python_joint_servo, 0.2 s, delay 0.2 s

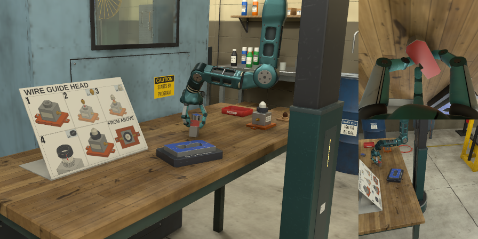R joints -19 -5 102 -28 -68 -133, 400 61 49, 0 0 -100, -91 41 0, 34, tips 0 -17 147, 35 20 154, -15 9 147. Torso joints 842. Base. Camera -605 1354 460, 62 -75 -23, -77 -64 2
arm.servo_j([-0.336, -0.087, 1.781, -0.493, -1.193, -2.313])
arm.gripper.move(0.034)
arm.move_thumb(0.000, -0.017, 0.147)
arm.move_index(0.035, 0.020, 0.154)
arm.move_middle(-0.015, 0.009, 0.147)
torso.move(0.842)
base.move(0.000, 0.000, 0.000)

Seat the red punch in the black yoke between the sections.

arm.servo_j([-0.338, -0.085, 1.814, -0.490, -1.225, -2.331])
arm.gripper.move(0.019)
arm.move_thumb(0.000, -0.001, 0.137)
arm.move_index(-0.015, -0.009, 0.122)
arm.move_middle(0.005, -0.003, 0.131)
